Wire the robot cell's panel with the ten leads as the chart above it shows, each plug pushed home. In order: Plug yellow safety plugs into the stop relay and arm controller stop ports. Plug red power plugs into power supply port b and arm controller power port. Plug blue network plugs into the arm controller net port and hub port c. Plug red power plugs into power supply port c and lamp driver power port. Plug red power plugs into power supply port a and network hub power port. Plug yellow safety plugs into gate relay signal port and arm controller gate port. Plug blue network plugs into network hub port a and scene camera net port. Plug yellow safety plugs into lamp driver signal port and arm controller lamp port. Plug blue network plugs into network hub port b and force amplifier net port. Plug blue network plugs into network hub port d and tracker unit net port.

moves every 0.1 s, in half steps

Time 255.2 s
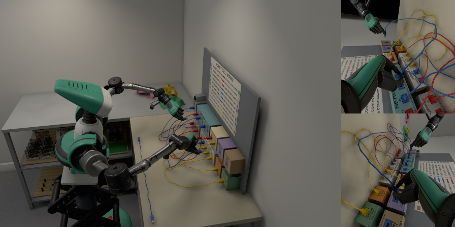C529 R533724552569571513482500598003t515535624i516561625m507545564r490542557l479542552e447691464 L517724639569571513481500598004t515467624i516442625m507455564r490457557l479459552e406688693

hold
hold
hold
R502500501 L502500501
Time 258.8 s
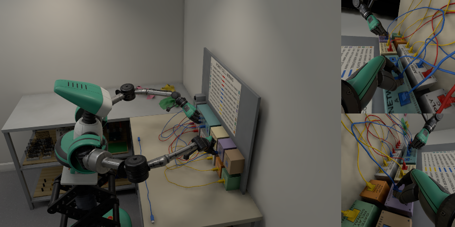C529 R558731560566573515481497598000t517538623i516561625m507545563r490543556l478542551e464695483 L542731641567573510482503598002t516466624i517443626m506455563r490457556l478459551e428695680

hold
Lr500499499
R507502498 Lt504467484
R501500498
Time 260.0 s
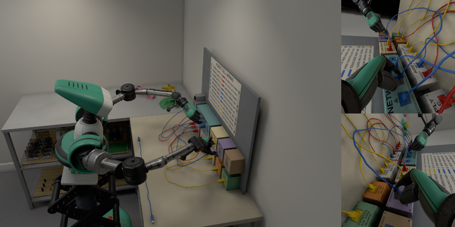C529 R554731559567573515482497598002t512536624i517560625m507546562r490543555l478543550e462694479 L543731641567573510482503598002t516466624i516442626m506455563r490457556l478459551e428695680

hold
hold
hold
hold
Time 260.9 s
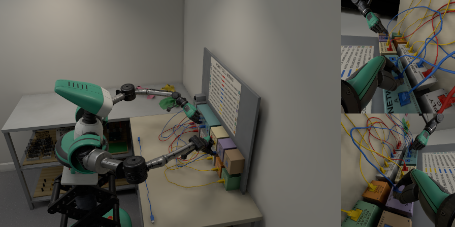C529 R555731559567573513482499598002t516535624i516560625m507545563r489543555l477542550e462694480 L543731641567573510482503598002t516466624i516442626m506455563r490457556l478459551e428695680

R513500504
R514502502e505494512
R513500500
R508498501
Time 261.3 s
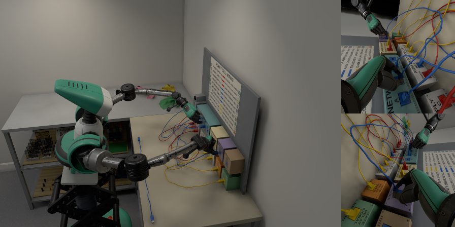C529 R557731560566574513482499598002t516536624i516560625m507545563r489543555l478542551e464693483 L543731641567573510482503598002t516465624i516442626m506455563r490457556l478459551e428695680

Rt501517494i502484494
Rt501520492i503480492
Rt502524490i504477490
Rt502529487i505472487
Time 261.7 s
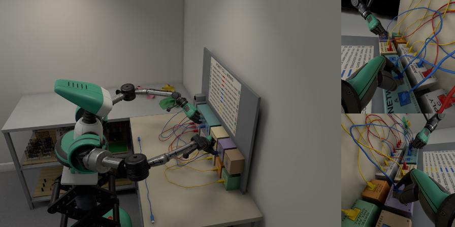C529 R557731560566574513482499598001t516536624i516560625m507545563r489543555l478542551e464693483 L543731641567573510482503598002t516465624i516442626m506455563r490457556l478459551e428695680

R507500498t503532485i506469484
R509502499t503533484i506468483
R511502499
R513502500500498500500
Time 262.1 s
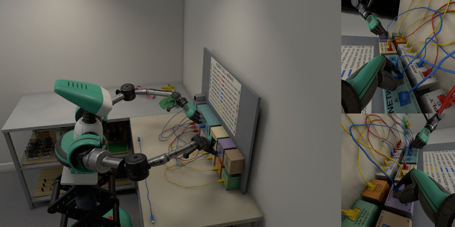C529 R558731560566574513482499598001t517537624i516560625m507545563r489543555l478542551e464693484 L543731641567573510482503598002t515465624i516442626m506455563r490457556l478459551e428695680

Lt503473489i505528486l500499500
Lt502481493i503521491m500499499l500499499
R512502495 Lt502485495i502517493
Rt500531484
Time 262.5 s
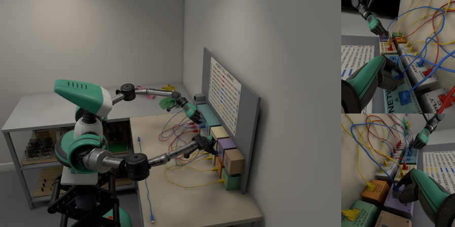C529 R558731560565574514481499598000t519537624i516560625m507545563r489543555l478542551e464693484 L543731641568573510482503598003t516466624i519442626m506454562r490457555l478458550e428695680

Lt501480493i498521491
R508502496501502498500 Lt503482494i503518493
R501502496 Lt504478492i504522491l500500501
R495502496500504500500 Lt504475490i504525489m500501501
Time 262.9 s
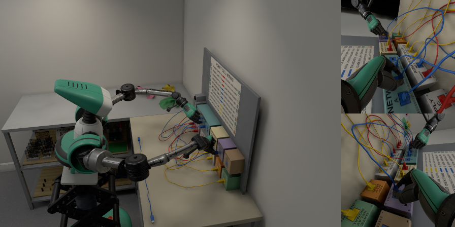C529 R557731560566574513481499598000t517537624i516560625m507545563r489543555l478542551e464693483 L543731641567573510482503598003t516466624i517443626m506454562r490457555l478458550e428695680

R491502495 Lt504472488i505528486
R486500498t500529486i506469484 Lt504468485i505531483
R486500498t500522491i505476489m500501499l500500499 Lt505465483i506534481
R490500499t499514495i503484494r500501499
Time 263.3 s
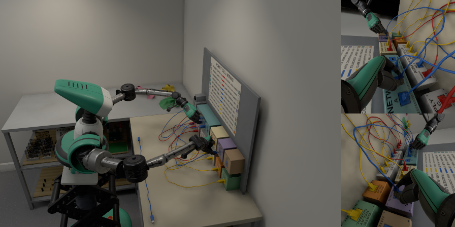C529 R555731559566574513483499598001t513536624i516560625m507545562r489543555l478542550e463693481 L543731641567573510482503598002t516466624i516443625m506455563r490457556l478458551e428695680

R494500498t502513495 Li507533481
Rr500501500l501500500
Rt503515495i502485494m500499501r500500501
hold
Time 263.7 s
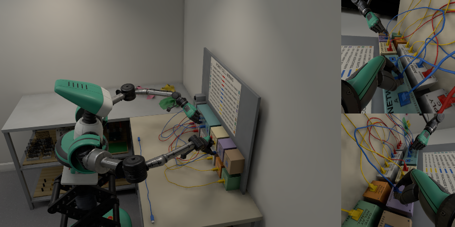C529 R554731559566574513483499598002t513535624i516560625m507545562r490544555l478542550e462693480 L543731641567573510482503598002t516466624i516443625m506455563r490457556l478458551e428695680

hold
hold
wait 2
R501500504
R505502506500502500500t504516495i502486495l500500501
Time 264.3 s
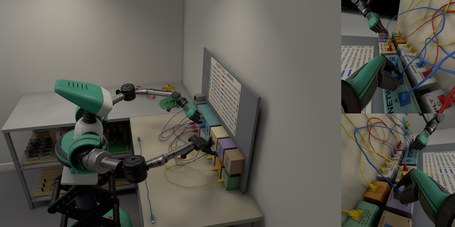C529 R554731559566574513483499598002t513535624i516559624m507545563r490544556l478542550e462693480 L543731641567573510482503598002t516466624i516443625m506455563r490457556l478458551e428695680

R508502507
R513500504
R513500504
R512500502
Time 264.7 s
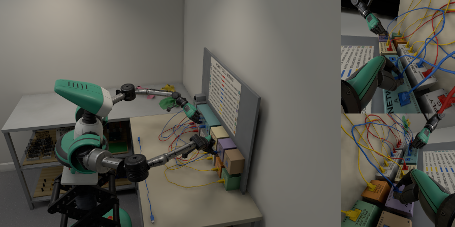C529 R557731560566574512484499599002t514535624i516560625m507545563r490544556l478542551e463693483 L543731641567573510482503598002t516466624i516443625m506455563r490457556l478458551e428695680

R508500502
Rt503518494i503484494
Rt503521492i504481492
Rt503525490i504477490
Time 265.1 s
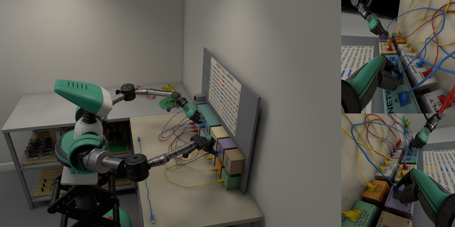C529 R557731561566574512483499599002t515535624i517560625m507545563r490544556l478542551e464693483 L543731641567573510482503598002t516466624i516443625m506455563r490457556l478458551e428695680

Rt504529487i504473487
R504502499t505532484i503470484
R506502500t506533484i503468483
R511500499500498500500
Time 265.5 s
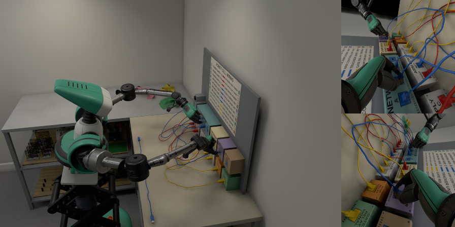C529 R557732561566574512483499599001t514536624i516559624m507545563r490544556l478542551e464693483 L543731641567573510482503598002t516466624i516443625m506455563r490457556l478458551e428695680

R513500500500496500500t507533483i506469483
hold
hold
hold
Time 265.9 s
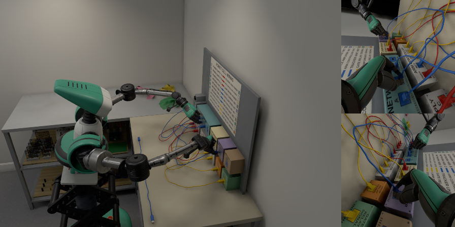C529 R557731561565575514481499598001t516535624i516559624m507545563r490544556l478542551e465694484 L543731641567573510482503598002t516466624i516443625m506455563r490457556l478458551e428695680

R503500499501504498500t505534483i506470485
R496500499501506498500
R490500497
R486500498t505531485i506472486
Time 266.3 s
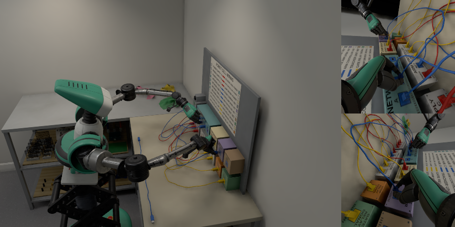C529 R557731560566574512483499599001t516536624i516559625m507545563r490544556l478542551e464693482 L543731641567573510482503598002t516466624i516443625m506455563r490457556l478458551e428695680

R484500497t503523491i504479491m500501499r500500499l500500499
R489500496t502515495i502486495e492488491
R492500498e497488497
Rl501500500e497496497
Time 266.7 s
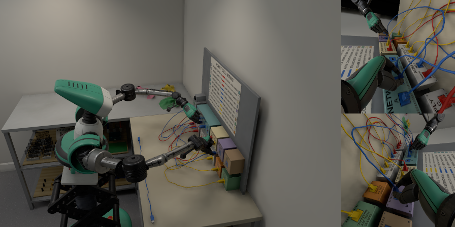C529 R554731560566574512483498599002t515535624i516560625m507546562r490544555l477542550e462692480 L543731641567573510482503598002t516466624i516443625m506455563r490457556l478458551e428695680

Rm500500501
hold
hold
hold
hold
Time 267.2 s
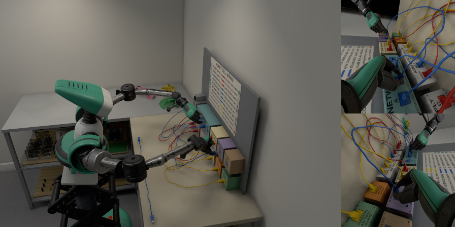C529 R554731560566574512483499599002t515535624i516560625m507546562r490544555l478542550e462692480 L543731641567573510482503598002t516466624i516443625m506455563r490457556l478458551e428695680

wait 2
L509502505498498499500
L515502507
L518502508
L522504509
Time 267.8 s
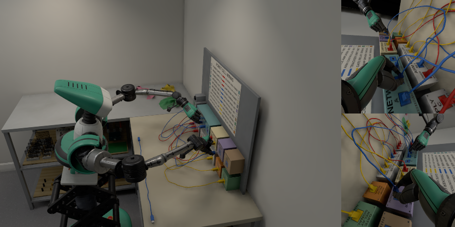C529 R553731559566574512483499599002t515535624i516560625m507546562r490544555l478542550e462692480 L544731641567573510482504598002t517466624i516443625m506455563r490457556l478458551e429696679

L524506512t503466483
L523506514
hold
L518504508
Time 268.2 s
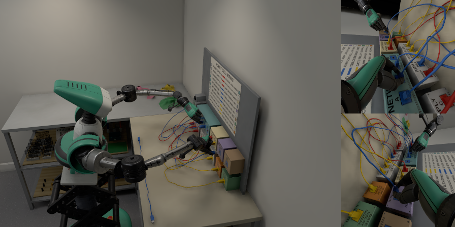C529 R553731559566574512483499599002t515535624i516560625m507546562r490544555l478542550e462692480 L545731641567574510482504598001t519465623i516442626m506455563r490457556l478458551e430697678

L513504504
L516506503
L515508505
L515510507
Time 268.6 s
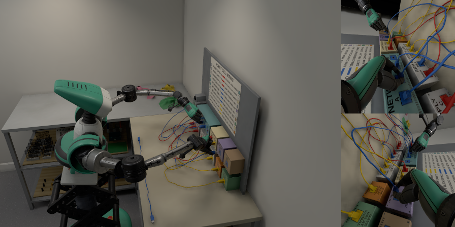C529 R553731560566574512483499599002t515535624i516560625m507546562r490544555l478542550e462692480 L545731641567573510482504598001t519465623i516442625m506455563r490457556l478458551e430697678

L515508507
hold
L515506507
Le502494494
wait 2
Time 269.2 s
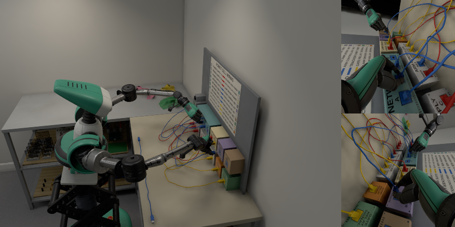C529 R553731560566574512483498599002t515535624i516560625m507546562r490544555l478542550e462692480 L545731641567573510482503598001t519465623i516442625m506455563r490457556l478458551e430696678

hold
L508504502
L500502500
L496502499
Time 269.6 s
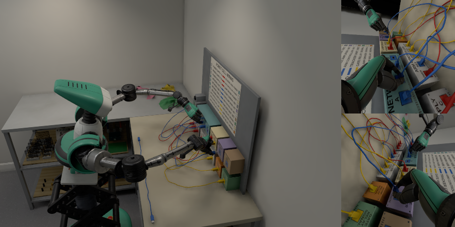C529 R554731560566574512483499599002t515535624i516560625m507546562r490544555l478542550e462692480 L545731641567573510482504598001t518465623i516442625m506455563r490457556l478458551e429695678

L492500498
L493498496
Lt503470486i507532483
L495498496t503467484i507535481
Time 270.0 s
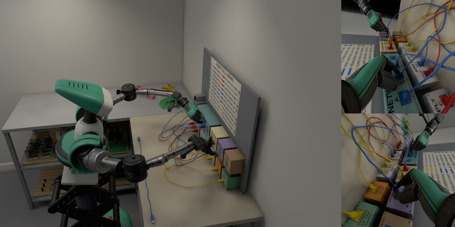C529 R554732560566574512483499599002t515535624i516560625m507546562r490544555l478542550e462692480 L545731641567573510481504598001t517465624i516442626m506455563r490457556l478458551e429695679

hold
hold
R501498496499500497500 Lt504467484
R506498494499498496500
R510498495
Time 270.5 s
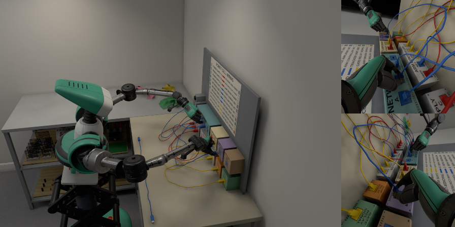C529 R555732559567573513482499598002t515535624i516560625m507546562r490544555l478542550e462692480 L545731641568573510481504598001t517465624i516442626m506455563r490457556l478458551e428695679

R511498499
R511496504
R510496503
Rt501516494l500500501
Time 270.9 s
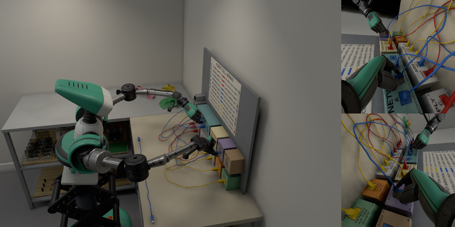C529 R557731560567573513482499598002t516535624i516560625m507546562r490544555l478542550e463693482 L545731641568573510481504598001t517465624i516442626m506455563r490457556l478458551e428695679

Rt500518493i503484494
Rt500521491i503481492
Rt501524490i504477490
Rt502529487i505472487
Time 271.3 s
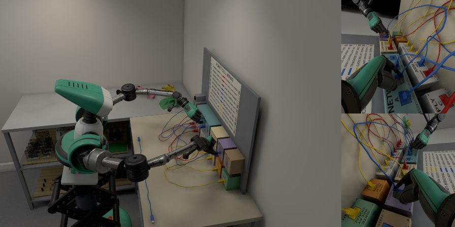C529 R558731559567573513482499598001t516536624i518560625m507546563r490544555l478542551e463693482 L545731641568573510481504598001t517465624i516442626m506455563r490457556l478458551e429695679

R504500499t503532485i506469485
R504500499t504533484i503468483
R509498499t504532484
R511498497501498498500 Lt505467484
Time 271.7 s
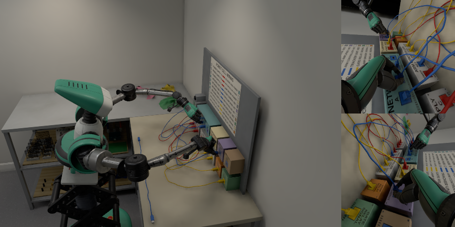C529 R558731560567573514481499598001t517537623i516560625m507546563r490544555l478542551e464693483 L545731641568573510481504598001t517465624i516441626m506455563r490457556l478458551e429695679

R511500497 L495500496
hold
hold
hold
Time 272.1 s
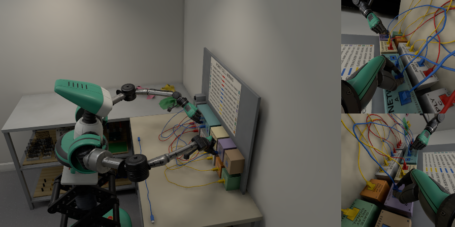C529 R558731560567573514481499598001t518538623i516561625m507546563r490544555l478542551e464694483 L545731641568573510481504598001t517465624i516441626m506455563r490457556l478458551e429695679

hold
Rt500531485
Lt506467484
hold
R504500495
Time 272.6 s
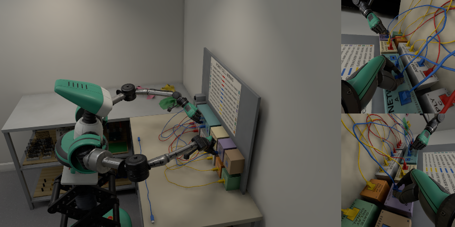C529 R558731560567573514481499598001t518538624i516561625m507546563r490544555l478542551e464694483 L545731641568573510481504598001t517465624i516441626m506455563r490457556l478458551e429695679

R497498495499504497500
R491498495
R485498495500502500500t501531484i507467482
R482498496t502528487i506470485
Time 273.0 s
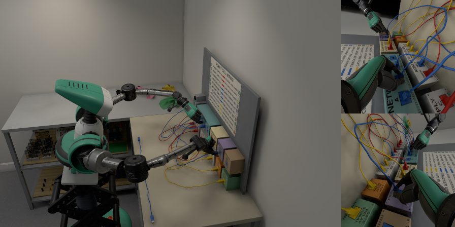C529 R556731559568573513482500598001t514537624i516560625m507546563r490544555l478542551e463693481 L545731641568573510481504598001t518465624i516442626m506455563r490457556l478458551e428695679

R484498497t501520492i504477490m500500499l501500499
R487498500t502513496i503484494
R492498499t503513496
Rt507513496
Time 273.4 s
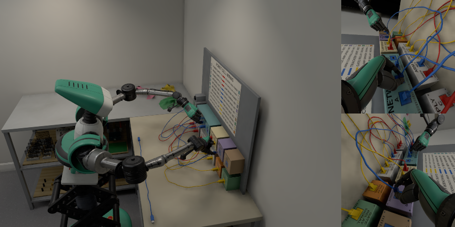C529 R554731559568573513482499598001t510536624i518559625m507546562r490544555l478542550e461693479 L545731641568573510481504598001t518465624i516441626m506455563r490457556l478458551e428695679

Rt508515495i500486494m500500501l500500501
Lt506467484i507535481
hold
hold
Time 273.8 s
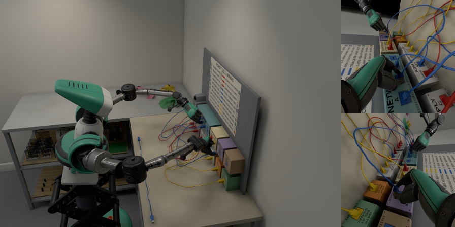C529 R554731559568573513482499598002t514535624i516560625m507546563r490544555l478542551e461693479 L545731641568573510481504598001t518465624i516441626m506455563r490457556l478458551e428695679

hold
hold
R496496499
hold
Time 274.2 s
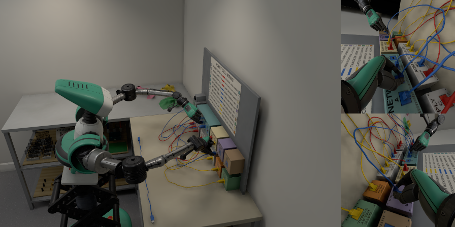C529 R554731559567573513482499598002t515535624i516560625m507546563r490544555l478542551e461693479 L545731641568573510481503598001t518465624i516441626m506455563r490457556l478458551e428695679

hold
hold
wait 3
R503498505499498497500
R506500508
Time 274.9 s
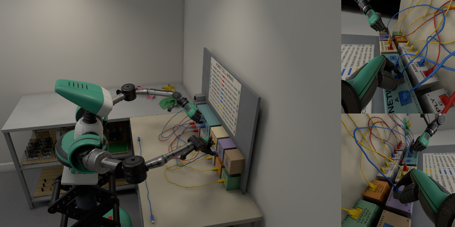C529 R555731559568572513481500598002t515535624i516560625m507546563r490544555l478542551e461693479 L545731641568573510481503598001t518465624i516441626m506455563r490457556l478458551e428695679

R508500507
R508498502
R506496502
R502498501
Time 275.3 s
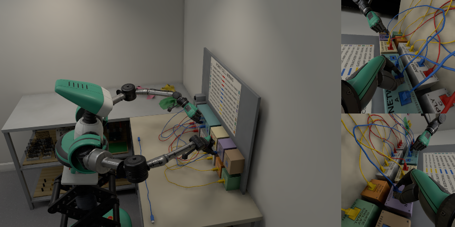C529 R556731560568572513481500598002t515535624i516560625m507546563r490544555l478542551e463693481 L545731641568573510481503598001t518465624i516441626m506455563r490457556l478458551e428695679

R500498500
Rt504516494i501486495
hold
hold
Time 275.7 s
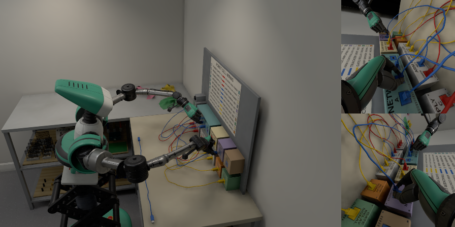C529 R557731560568572513481500598002t516536624i516560625m507546563r490544555l478542551e463693481 L545731641568573510481503598001t518465624i516441626m506455563r490457556l478458551e428695679

hold
hold
R500498500501498498500
R502498501501498496500
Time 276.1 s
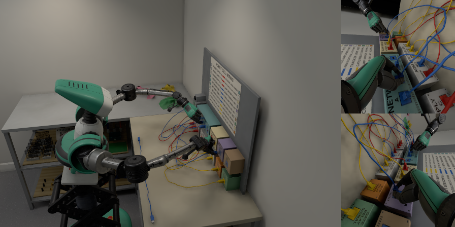C529 R557731560569572514481500598002t517536624i516560625m507546563r490544555l478542551e463694481 L545731641568573510481504598001t518465624i516441626m506455563r490457556l478458551e428695679

R502500501
R504498501t501515495
R504498501 Lt507467483
R503498503
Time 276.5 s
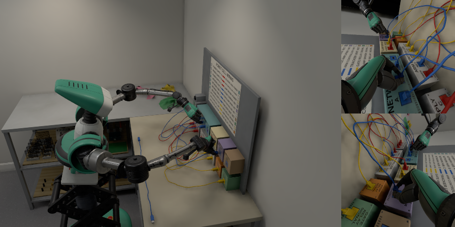C529 R558731560569571514480500598002t517536624i516560625m507546563r490544555l478542551e463694482 L545731641568573510481503598001t518465624i516441626m506455563r490457556l478458551e428695679

Rt500519493i503482493
Rt500522491i504478491
R503498499t501525489i505475489
Rt501528487i506472487
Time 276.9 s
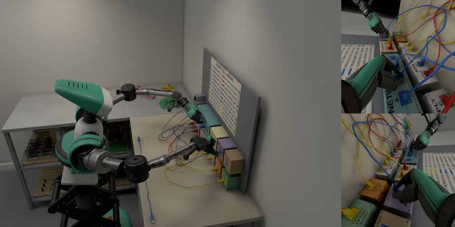C529 R558731560569571514480500598001t518537624i516560625m507546563r490544555l478542551e463694482 L545731641568573510481503598001t519465624i516441626m506455563r490457556l478458551e429695679

Rt502533483i507468483
R504500499t501532484
R507500498500498500500
R509500497i507467483
